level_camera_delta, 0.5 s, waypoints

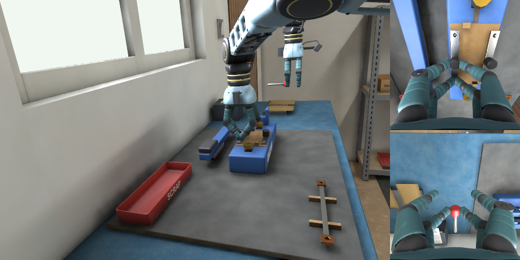R 339 171 1011, 0 100 0, -35 0 -94, 57, tips 19 -37 131, 19 37 131, -19 16 131, -19 -16 131. L 104 251 732, 0 100 -1, 94 0 -35, 10, tips 18 12 130, 19 -14 131, -19 -4 129, -19 4 129. Base. Camera 336, -3 30 95, 99 10 0

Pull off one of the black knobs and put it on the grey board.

R500500500500500500501t500500500i500500500m500483493r500517493 L501501501512500496490t500466476i500548457m500541457r500458457 B500500500
